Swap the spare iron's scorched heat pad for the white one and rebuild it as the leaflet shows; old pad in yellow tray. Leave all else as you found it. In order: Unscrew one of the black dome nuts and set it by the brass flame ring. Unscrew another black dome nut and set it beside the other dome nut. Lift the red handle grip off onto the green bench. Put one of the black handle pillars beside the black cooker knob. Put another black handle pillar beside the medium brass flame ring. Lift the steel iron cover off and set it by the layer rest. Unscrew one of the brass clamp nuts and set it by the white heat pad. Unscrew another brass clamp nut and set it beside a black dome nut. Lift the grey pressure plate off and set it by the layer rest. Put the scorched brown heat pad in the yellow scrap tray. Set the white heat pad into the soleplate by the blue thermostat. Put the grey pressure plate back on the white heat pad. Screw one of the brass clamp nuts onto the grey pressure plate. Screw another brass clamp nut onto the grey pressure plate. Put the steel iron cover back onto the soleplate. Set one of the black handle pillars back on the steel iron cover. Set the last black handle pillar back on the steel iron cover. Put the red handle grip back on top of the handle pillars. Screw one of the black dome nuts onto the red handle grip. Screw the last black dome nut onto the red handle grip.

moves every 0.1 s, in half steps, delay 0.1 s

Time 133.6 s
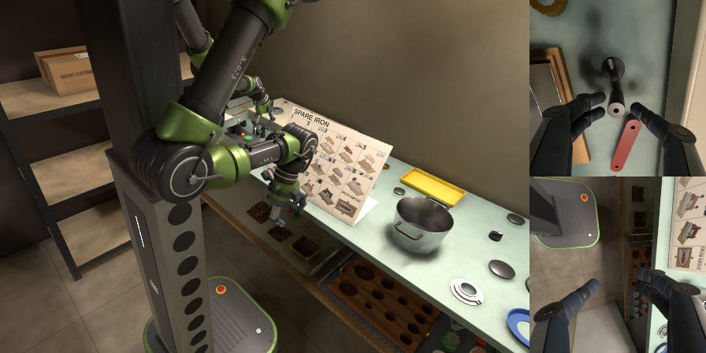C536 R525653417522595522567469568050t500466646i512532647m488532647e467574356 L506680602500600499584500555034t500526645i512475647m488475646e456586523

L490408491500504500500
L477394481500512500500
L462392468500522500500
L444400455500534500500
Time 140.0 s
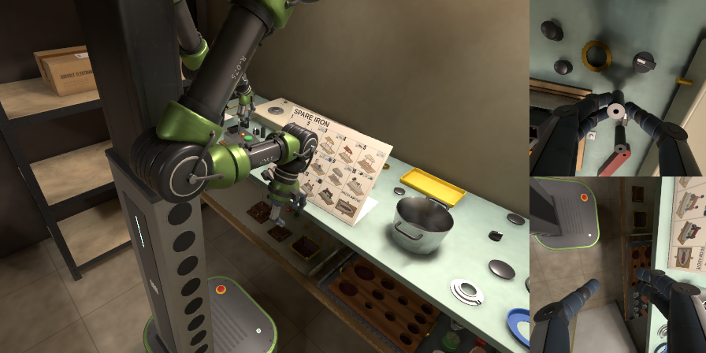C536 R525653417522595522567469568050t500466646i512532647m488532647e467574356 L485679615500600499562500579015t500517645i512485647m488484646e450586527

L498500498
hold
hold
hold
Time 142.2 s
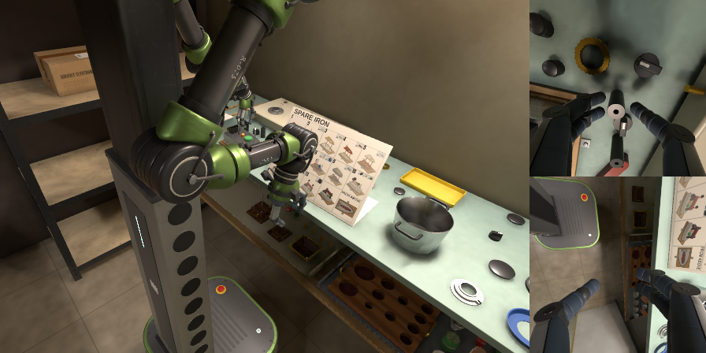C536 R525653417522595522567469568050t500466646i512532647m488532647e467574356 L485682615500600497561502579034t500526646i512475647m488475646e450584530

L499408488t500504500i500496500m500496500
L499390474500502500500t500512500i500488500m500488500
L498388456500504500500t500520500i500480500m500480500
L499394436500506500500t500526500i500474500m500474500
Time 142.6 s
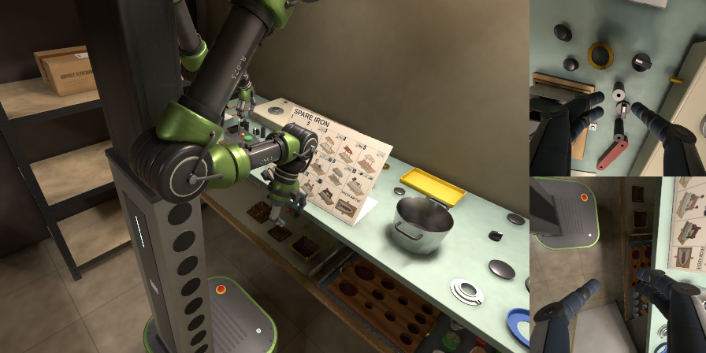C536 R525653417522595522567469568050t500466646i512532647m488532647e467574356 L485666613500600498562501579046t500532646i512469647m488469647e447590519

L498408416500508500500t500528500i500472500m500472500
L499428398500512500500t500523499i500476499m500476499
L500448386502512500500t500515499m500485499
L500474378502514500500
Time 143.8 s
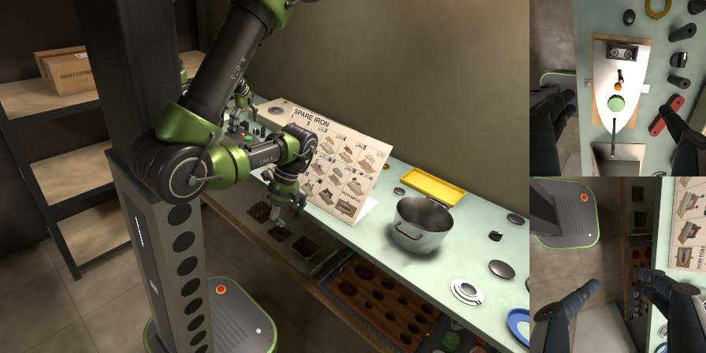C536 R525653417522595522567469568050t500466646i512532647m488532647e467574356 L484665573500600500572500569116t500567645i512434646m488434646e435598483

hold
hold
hold
L500500500
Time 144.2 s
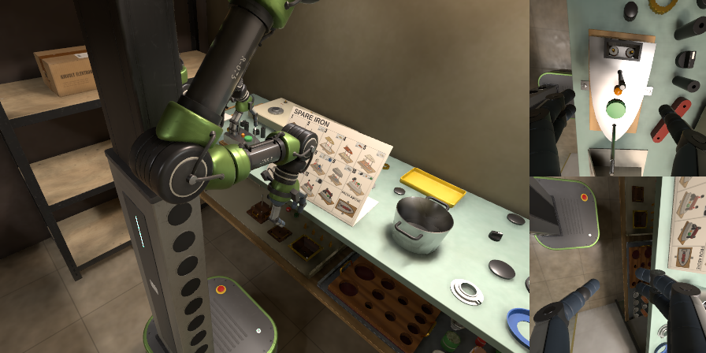C536 R525653417522595522567469568050t500466646i512532647m488532647e467574356 L484667572500600500572500569116t500567645i512434646m488434646e435598483

hold
hold
hold
hold
L498516500
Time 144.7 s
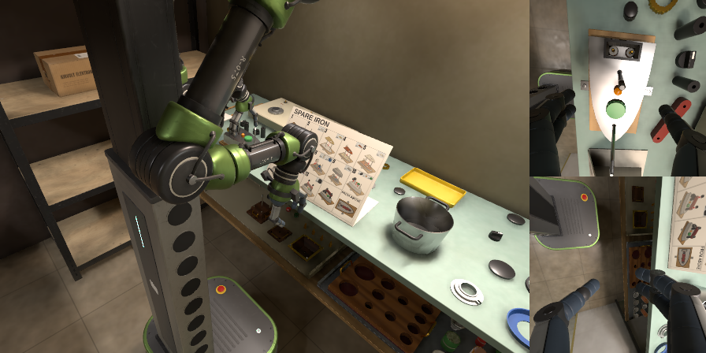C536 R525653417522595522567469568050t500466646i512532647m488532647e467574356 L484668573500600500572500569116t500567645i512434646m488434646e436598483

L498534500
L500554500500502502500
L500562500t500496500i500505500m500505500
L500556500t500495500
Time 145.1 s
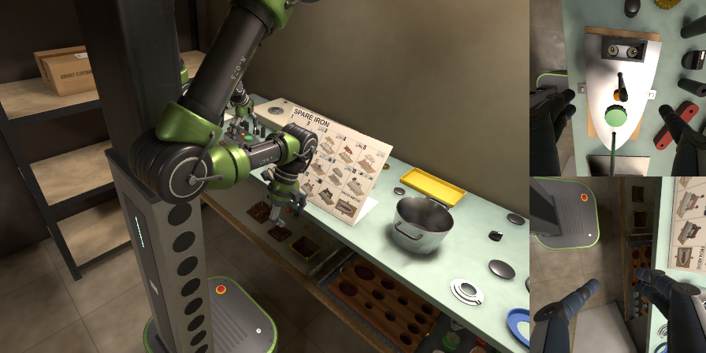C536 R525653417522595522567469568050t500466646i512532647m488532647e467574356 L484675573499600500573501569115t500567645i512435646m488434646e436598485

L500542500t500495500i500505500m500505500
L500524498t500495500i500505500m500505500
Lt500495500i500506500m500505500
Lt500495500m500505500
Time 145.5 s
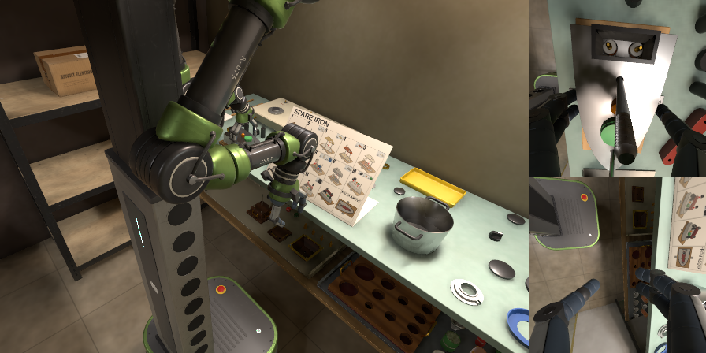C536 R525653417522595522567469568050t500466646i512532647m488532647e467574356 L484681573499600500573501568102t500560645i512441646m488441646e437598486

Lt500495500i500506500m500506500
Lt500495500i500500501m500506500
L500500500t500499500i500499500m500506500
Lt500499500i500502500m500501500
Lt500492501i500508501m500506501
Lt500485501i500513501m500511501
Lt500480500i500516501m500515501
hold
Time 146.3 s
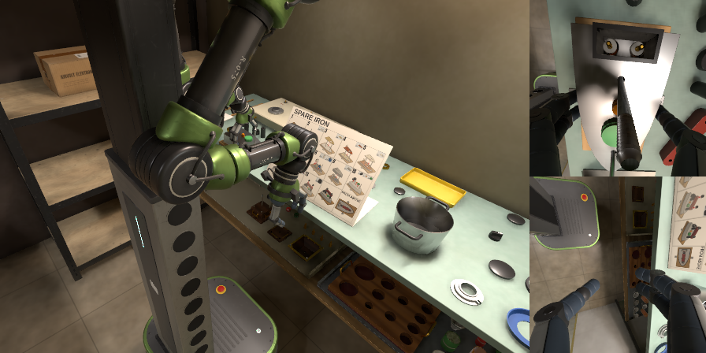C536 R525653417522595522567469568050t500466646i512532647m488532647e467574356 L484681573499600500573500568093t500555645i512444647m488447647e437598486

Lm500515500
hold
L498496500
L498480500
L498462500
L500440498
L500426498
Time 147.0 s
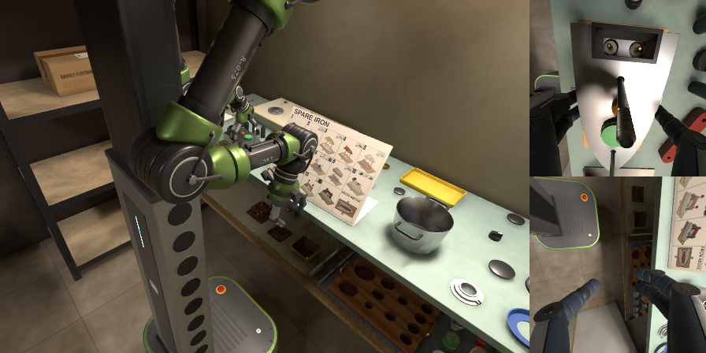C536 R525653417522595522567469568050t500466646i512532647m488532647e467574356 L484678573499600500573500568092t500555645i512444647m488447646e436598485

L500420498
L500416500
L500408500
L500396500
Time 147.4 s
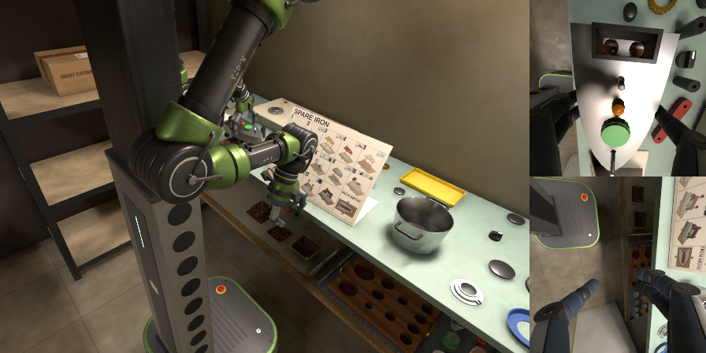C536 R525653417522595522567469568050t500466646i512532647m488532647e467574356 L484664573499600500573500568092t500555645i512444647m488447646e435598483

L500386504500498500500
L495386510500496500500
L490404534500490500500
L483428561498484500500
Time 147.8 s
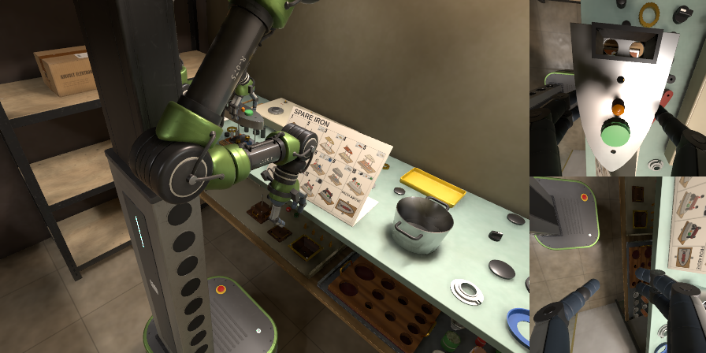C536 R525653417522595522567469568050t500466646i512532647m488532647e467574356 L484645574500600501572500570092t500555645i512444647m488447646e436598484

L473464591498476500500
L468496612500470500500
L466530618500468500500
L468552612500470500500
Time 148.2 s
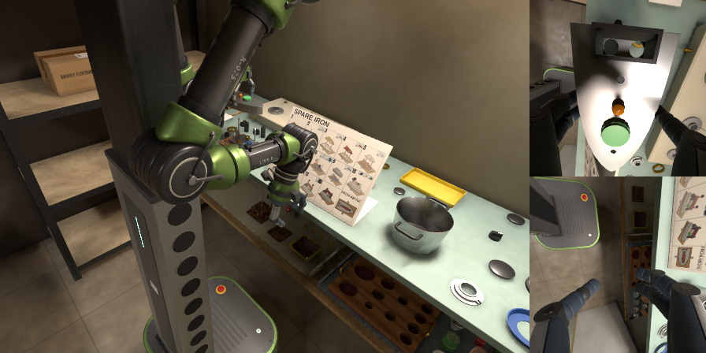C536 R525653417522595522567469568050t500466646i512532647m488532647e467574356 L480639587500600500563501578092t500555645i512444647m488447646e440597494

L471574593502474500500
L478584571502480500500
L486576543502486500500
L493556522
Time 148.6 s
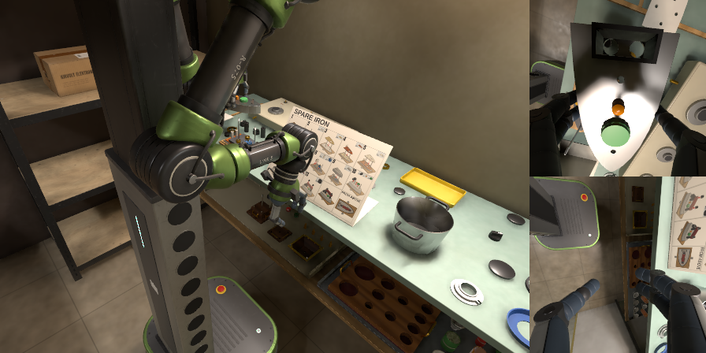C536 R525653417522595522567469568050t500466646i512532647m488532647e467574356 L475652606500600499548501587092t500555645i512444647m488447646e443594509

L498532506
hold
hold
L500498496
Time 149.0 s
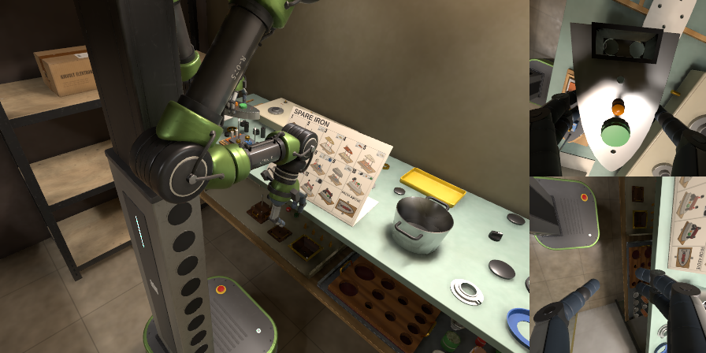C536 R525653417522595522567469568050t500466646i512532647m488532647e467574356 L474658608500600499546500589092t500555645i512444647m488447646e443594510

hold
hold
B500502499
B498507496
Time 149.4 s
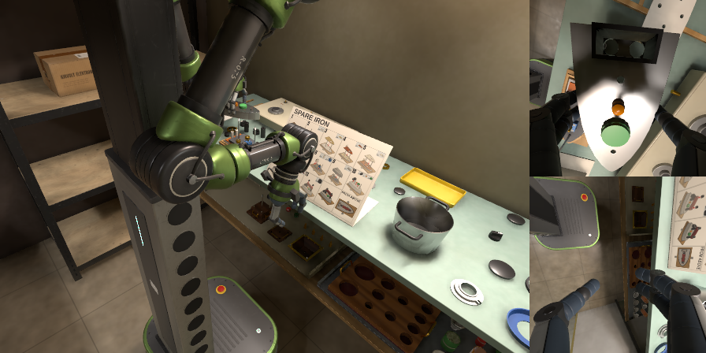C536 R525653417522595522567469568050t500466646i512532647m488532647e467574356 L475658608500600500547500588092t500555645i512444647m488447646e443594510

B496515491
B493524486
B492532482
B490539478
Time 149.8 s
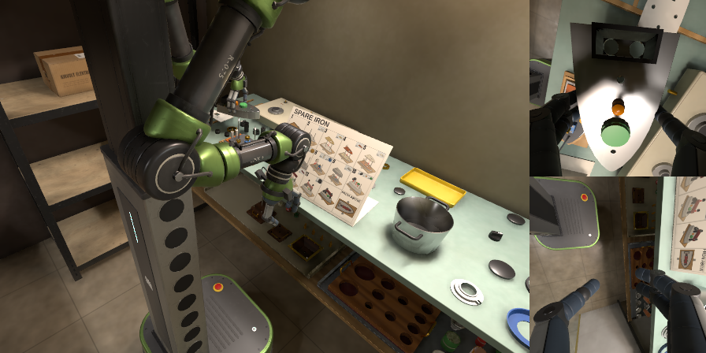C536 R519654418522595521569469566050t500466646i512532647m488532647e460574359 L474658610500600500549500587092t500555645i512444647m488447646e440594513

B489545474
B487551471
B486556468
B485560466
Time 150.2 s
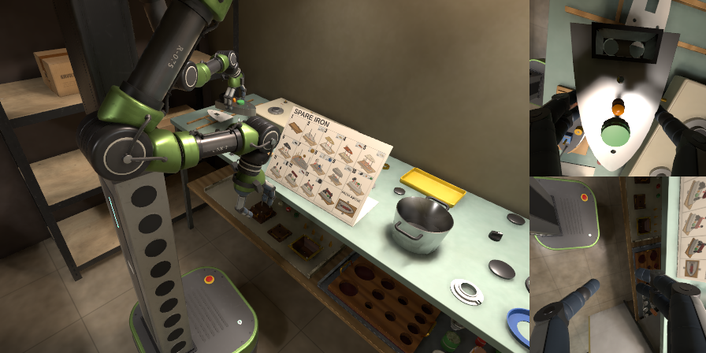C536 R498653427524595519574469559050t500466646i512532647m488532647e432574374 L471658622500600500557500582092t500555645i512444647m488447646e427594529

B485563464
B484565463
B484565462
B484565463
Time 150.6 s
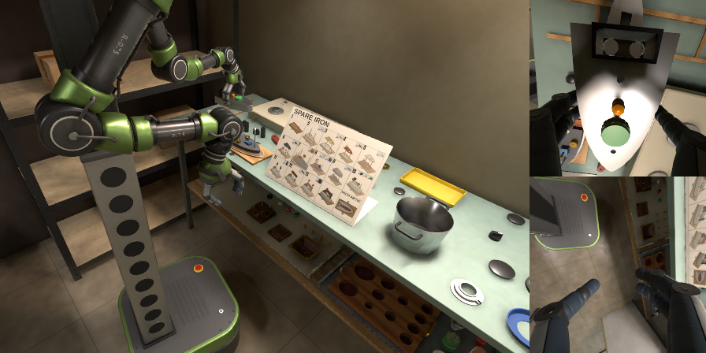C536 R476653437526595517580469552050t500466646i512532647m488532647e410574387 L468658634500600500565500576092t500555645i512444647m488447646e418594542

B485564464
B485562465
B486559466
B487554469
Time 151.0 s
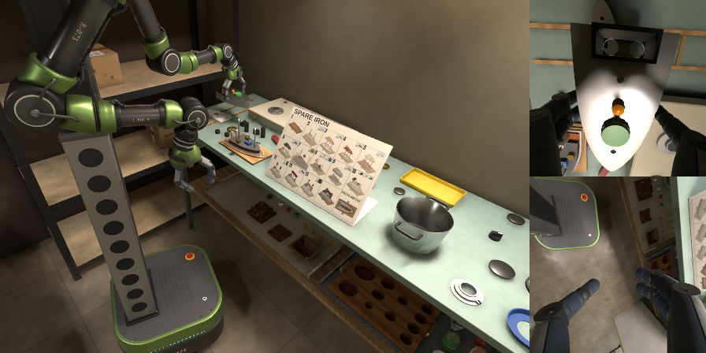C536 R452653452528595513585469542050t500466646i512532647m488532647e377574414 L467659649500600500573500568092t500555645i512444647m488447646e405594567

B488549472
B489543475
B491536479
B493528484
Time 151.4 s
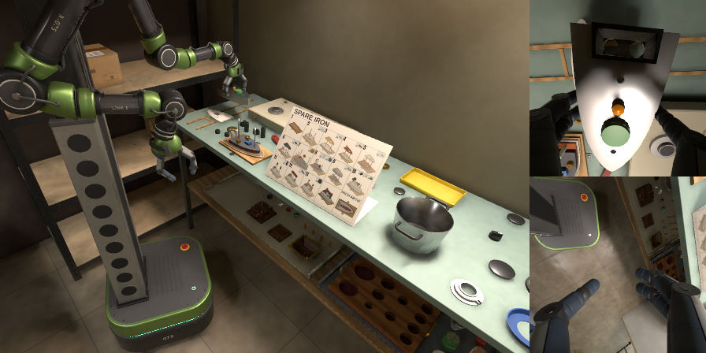C536 R439653463529595511588469536050t500466646i512532647m488532647e363574428 L467659658500600500578500563092t500555645i512444647m488447646e400594578

B494520488
B496513492
hold
hold
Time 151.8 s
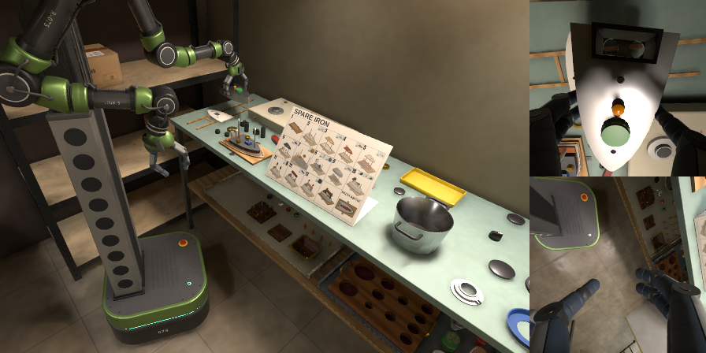C536 R433653468529595510589469533050t500466646i512532647m488532647e354574437 L468659661500600500580500560092t500555645i512444647m488447646e398594586

hold
hold
hold
hold
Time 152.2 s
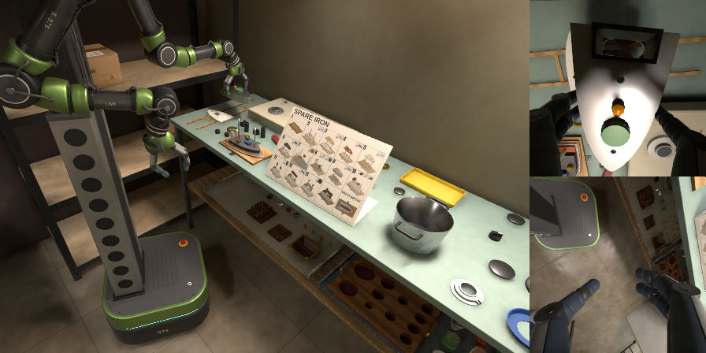C536 R433653467529595511589469533050t500466646i512532647m488532647e355574436 L468658661500600500580500560092t500555645i512444647m488447646e398594586

L495496516500496500500
L492498534500492500500
L489504560500486500500
L486518577500482500500
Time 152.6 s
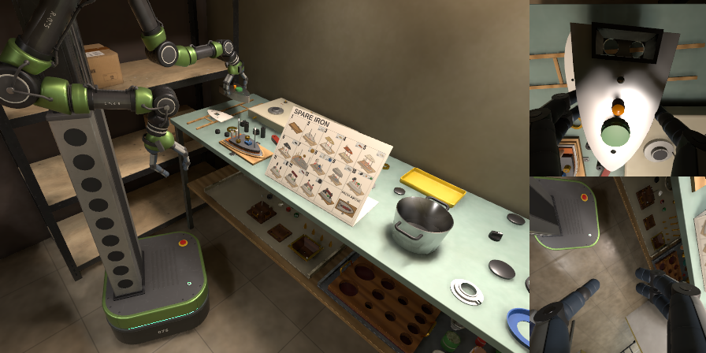C536 R433653467529595511589469534050t500466646i512532647m488532647e355574437 L467659666500600500577500564092t500555645i512444647m488447646e399593589

L486544583500480500500
L486568575500482500500
L489586556500486500500
L492588534500492500500
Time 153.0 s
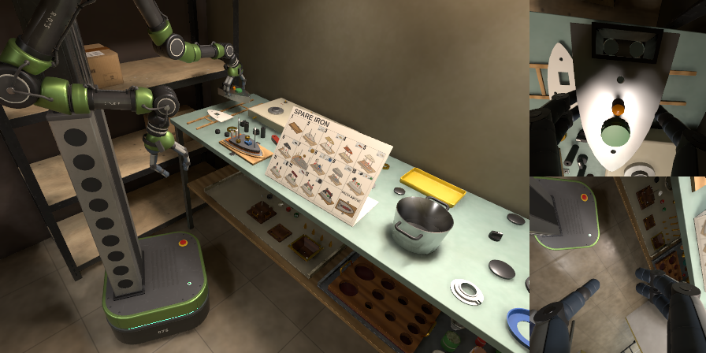C536 R433653467529595511589469533050t500466646i512532647m488532647e355574437 L465667679500600499570501571092t500555645i512444647m488447646e404589598

L495572514
L498550502
L498524498
L498508496
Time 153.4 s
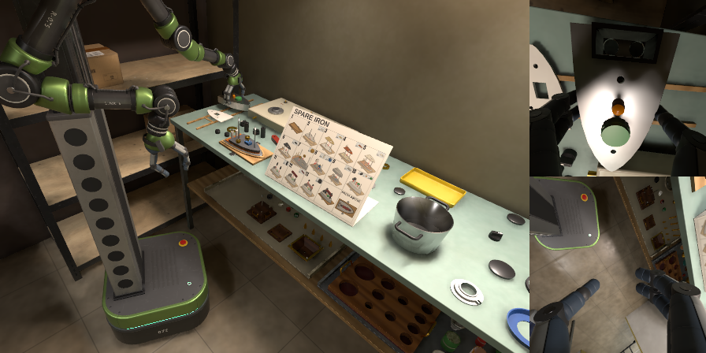C536 R433653467529595511589469534050t500466646i512532647m488532647e355574437 L465680682500600498569501573092t500555645i512444647m488447646e410582608

hold
hold
hold
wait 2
L500504498
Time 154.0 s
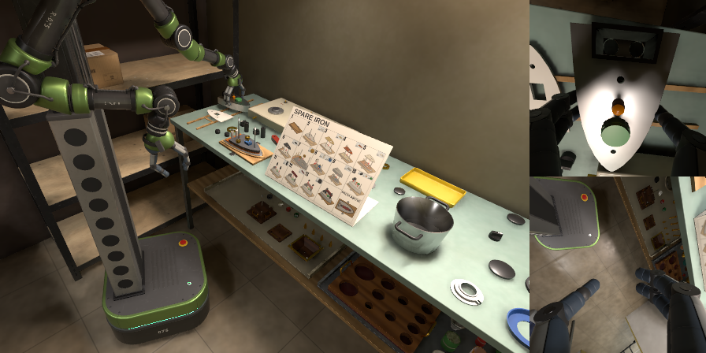C536 R433653467529595511589469534050t500466646i512532647m488532647e355574437 L465681682500600499569501573092t500555645i512444647m488447646e410582608

L500512498
L500516496
L500516496t500486501i500512501m500511501
L500510498502498500500t500495500i500504500m500504500
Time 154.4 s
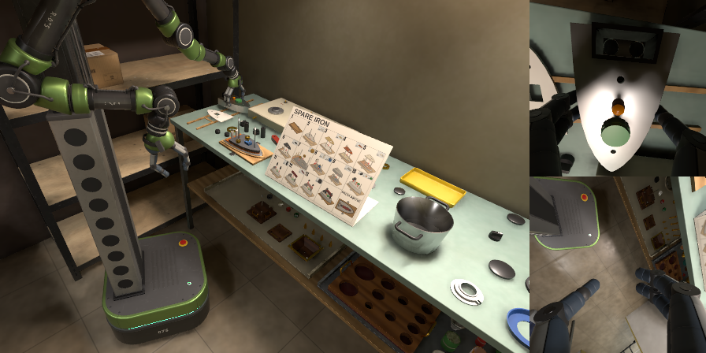C536 R433653467529595511589469534050t500466646i512532647m488532647e355574437 L465683682500600499569501573092t500555645i512444647m488447646e411580610

Lt500501500i500499500m500499500
Lt500502500i500498500m500498500
Lt500503500i500497500m500497500
Lt500504500i500496500m500496500
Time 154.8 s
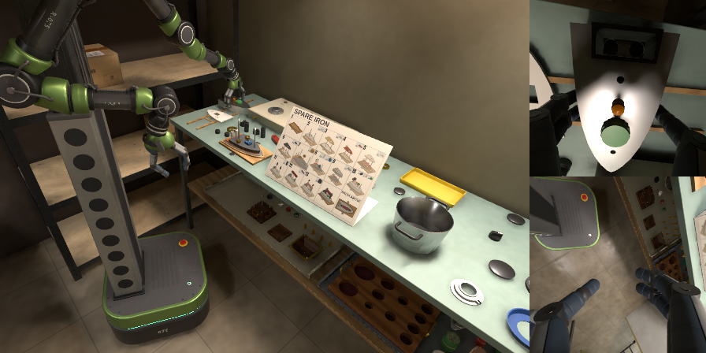C536 R433653467529595511589469533050t500466646i512532647m488532647e355574437 L465684682499600500568501573097t500557645i512442646m488444646e412579611

Lt500511500i500491500m500490500
Lt500509500i500494500
Li500496500
hold
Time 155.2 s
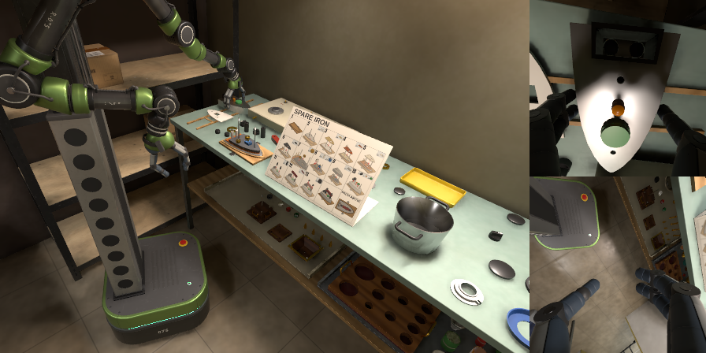C536 R433653467529595511589469534050t500466646i512532647m488532647e355574437 L465684682499600500568501573114t500566645i512434646m488436647e412579611

hold
hold
L500478498
L500458498
L498426498500502500500
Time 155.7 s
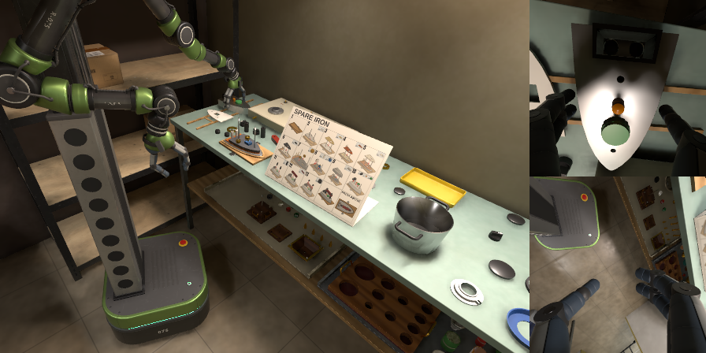C536 R433653467529595511589469534050t500466646i512532647m488532647e355574437 L465682682499600500568501573116t500567645i512434646m488435647e410581608

L498404492500504500500
L501394476500516500500
L506396452500532500500t500495500i500505500m500504500
L514408427498552500500t500487500i500512500m500512500
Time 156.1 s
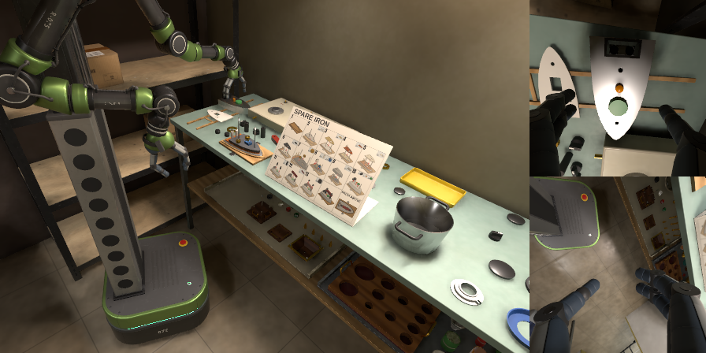C536 R433653467529595511589469534050t500466646i512532647m488532647e355574436 L465665678499600500574501567114t500566645i512435647m488435647e404588599

L519422409498568500500t500487500i500512500m500512500
L521438399498576500500t500488500i500512500m500512500
L523450395500580500500t500488500i500512500m500512500
L524458393498580500500t500487500i500512500m500512500
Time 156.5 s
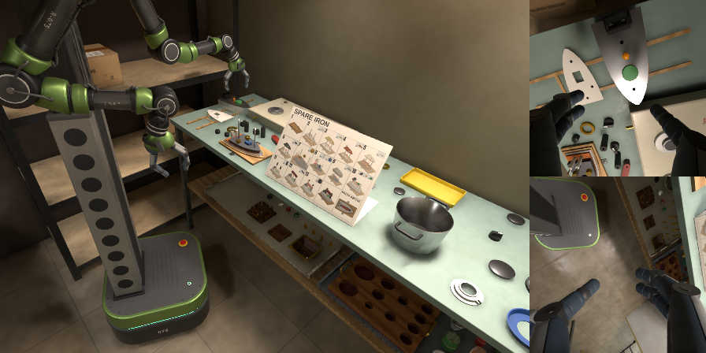C536 R433653467529595511589469534050t500466646i512532647m488532647e355574436 L469653662499600500595501531085t500551645i512449646m488449647e399593589

L524466393498580500500t500488500i500512500m500512500
L524470393498580498500t500488500i500512500m500512500
L524476393498580498500t500488500i500512500m500512500
L522478393498580500500t500488500i500512500m500512500
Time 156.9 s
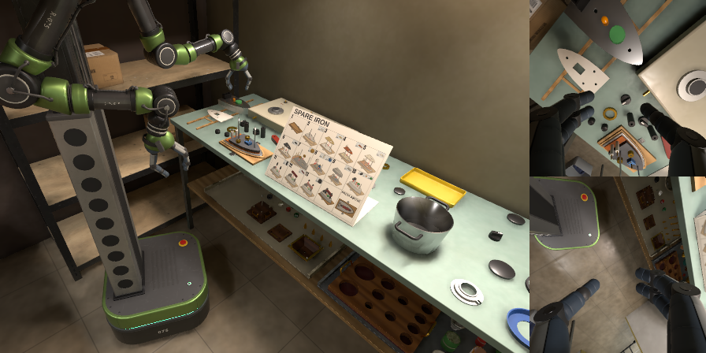C536 R433653467529595511589469533050t500466646i512532647m488532647e355574436 L472648646499600500599501490060t500539645i512462647m488462647e398594585

L524482393498580500500t500488500i500512500m500512500
L523484395498580500500t500499500i500501500m500501500
L523488395498578500500t500493498i500505499m500505499
L521492395498578500500t500496500i500505500m500505500
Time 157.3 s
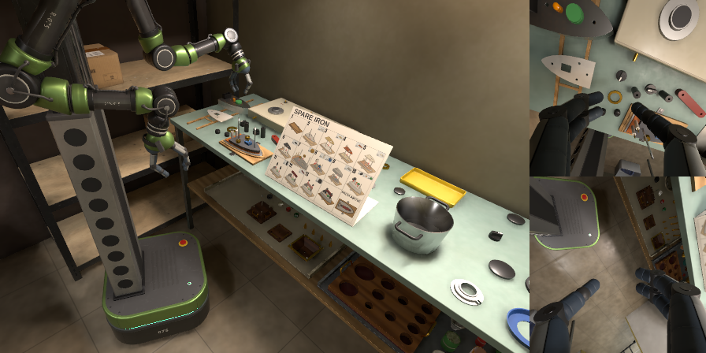C536 R433653467529595511589469533050t500466646i512532647m488532647e355574436 L477645626499600501580501440041t500529645i512471646m488471647e398595580

L522496393496578500500t500493499i500506499m500506499
L522498393498578500500t500499501i500502500m500502500
L521500395498578500500t500498500i500502500m500502500
L521506395498578500500t500492498i500506499m500507499
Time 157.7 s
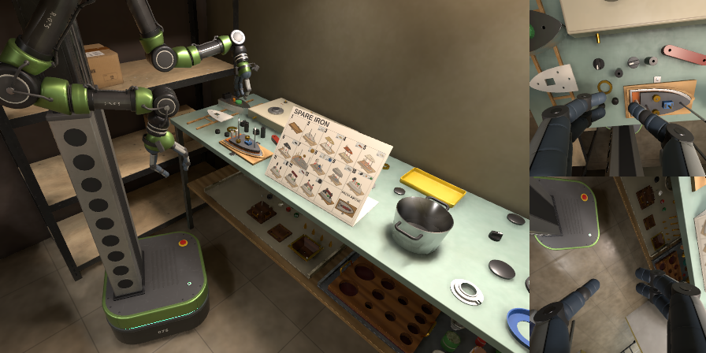C536 R433653467529595511589469533050t500466646i512532647m488532647e355574436 L481644607499600501544501410031t500524645i512476646m488476646e400595577

L521512395498578500500t500498500i500501500m500501500
L521522395498578500500t500502501i500500501
L521530397498576500500i500498501
L519546409498568500500
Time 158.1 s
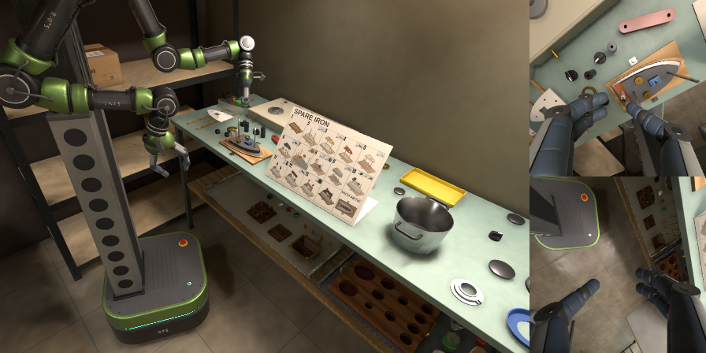C536 R433653467529595511589469533050t500466646i512532647m488532647e355574436 L485648589500600501498501400028t500522645i512477647m488478646e405594575

L514562427498556500500m500499501
L508580454498536500500
L503592478
L498582492
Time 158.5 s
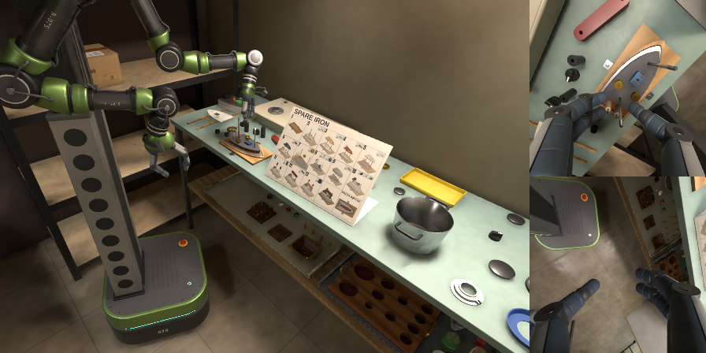C536 R433653467529595511589469533050t500466646i512532647m488532647e355574436 L487658579499600500472500404030t500524646i512477647m488477647e409593573

L498560500
L498532500
hold
L498502500
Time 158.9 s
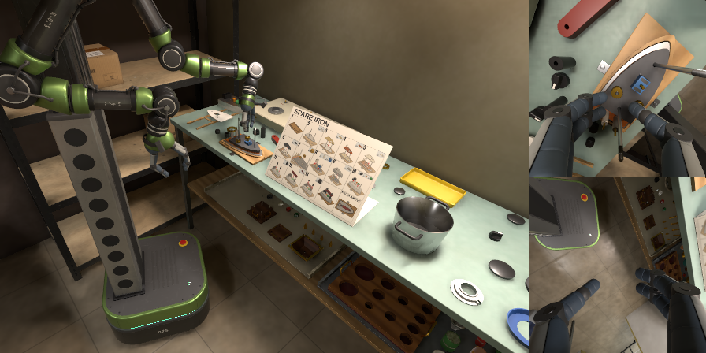C536 R433653467529595511589469533050t500466646i512532647m488532647e355574437 L487669579499600500472500404030t500524646i512477647m488477647e412592573

hold
hold
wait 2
L498508500500512500500
L498520500500524500500
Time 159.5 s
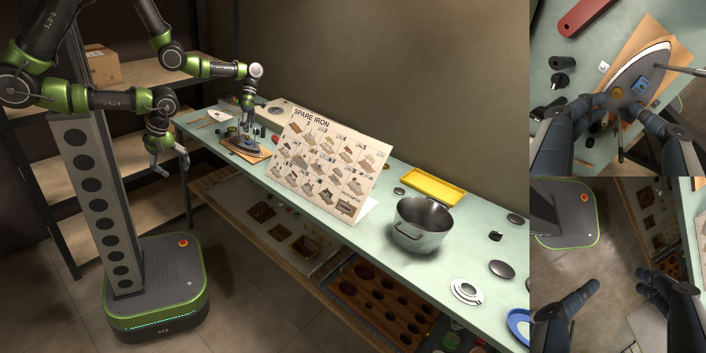C536 R433653467529595511589469533050t500466646i512532647m488532647e355574437 L487669579500600500470500405030t500524646i512477647m488477647e412592573

L498534500500544498500
L496542500500560498500
L496534500500572500500
L498520500500576500500
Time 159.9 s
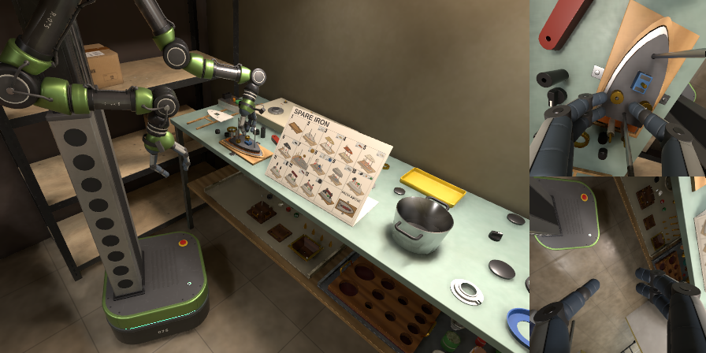C536 R433653467529595511589469533050t500466646i512532647m488532647e355574437 L487676579500600500442500419030t500524646i512477647m488477647e419589574

L500508500500578500500
L498504498500578500500
L496504498502572500500
L498504498502562500500t500495500i500504500m500505500
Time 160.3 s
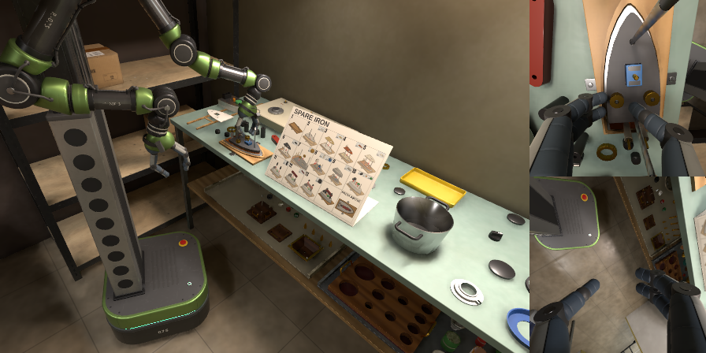C536 R433653467529595511589469533050t500466646i512532647m488532647e355574436 L487677579500600500411500454030t500524646i512477647m488477647e425586573

L498514500500540500500i500505500m500506500
L498520500500520500500t500494500i500505500
L498518502t500494500i500505500m500506500
Lt500495500i500505500m500506500
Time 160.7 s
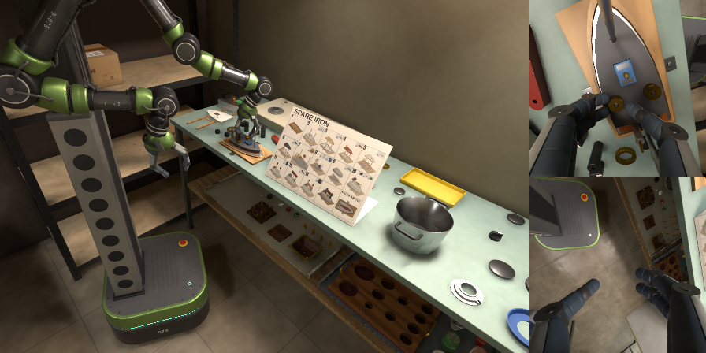C536 R433653467529595511589469533050t500466646i512532647m488532647e355574437 L487680579500600500404500470018t500518646i512482647m488482647e428584572

L498502500t500494500i500505500m500506500
Lt500500499i500505500m500501500
Lt500496498i500502499m500503498
Lt500493497i500504498m500506498
Lt500489496i500506497m500508497
Lt500489496i500507497m500508497
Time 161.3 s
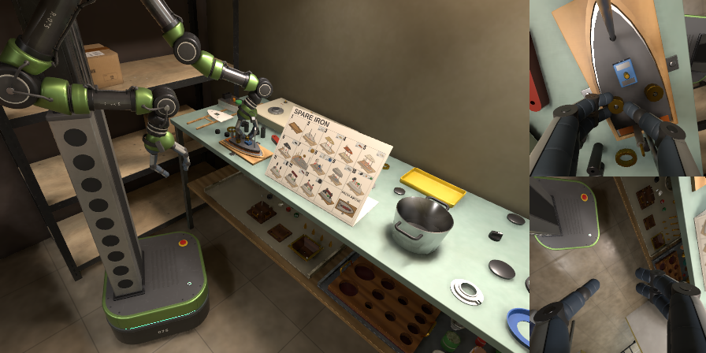C536 R433653467529595511589469533050t500466646i512532647m488532647e355574437 L487681579500600500405500470012t500515645i512486646m488486647e428584572

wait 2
L500498500500456500500t500486494i500510496m500511496
L500498498500412500500t500483493i500512496m500513495
L500498498500380500500
L500498498500370500500i500511496
